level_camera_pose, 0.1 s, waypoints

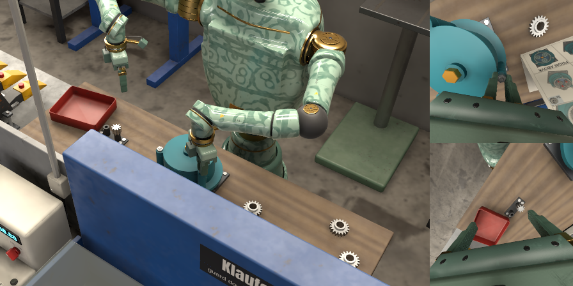R -280 1186 1479, 0 100 0, 32 0 -95, 110. L -2 1251 1137, 1 100 -1, 37 -1 -93, 16. Base. Camera 1404, 2 71 71, 100 -3 0
R430797620500600500532500405110 L499813534501600499537499407016 B500500500

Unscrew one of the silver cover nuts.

L499813534501600499588499452000
